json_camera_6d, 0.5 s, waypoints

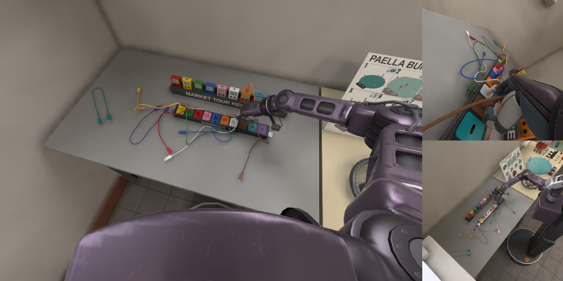R 135 -81 698, -8 34 94, -96 -29 3, 6, tips 15 25 91, 15 50 93, 5 38 53, -8 36 47, -18 35 43. Base. Head 0 63. Camera 1432, 0 -45 -89
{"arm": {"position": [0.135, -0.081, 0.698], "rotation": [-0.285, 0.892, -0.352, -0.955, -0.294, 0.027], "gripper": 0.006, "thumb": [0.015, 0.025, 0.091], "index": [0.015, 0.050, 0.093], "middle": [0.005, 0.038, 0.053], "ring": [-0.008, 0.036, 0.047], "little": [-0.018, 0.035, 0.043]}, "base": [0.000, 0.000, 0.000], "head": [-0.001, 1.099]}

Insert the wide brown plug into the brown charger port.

{"arm": {"position": [0.136, -0.079, 0.701], "rotation": [-0.277, 0.893, -0.354, -0.957, -0.288, 0.023], "gripper": 0.000, "thumb": [0.017, 0.046, 0.079], "index": [0.020, 0.030, 0.078], "middle": [0.005, 0.038, 0.053], "ring": [-0.008, 0.036, 0.047], "little": [-0.018, 0.035, 0.043]}, "base": [0.000, 0.000, 0.000], "head": [0.002, 1.098]}
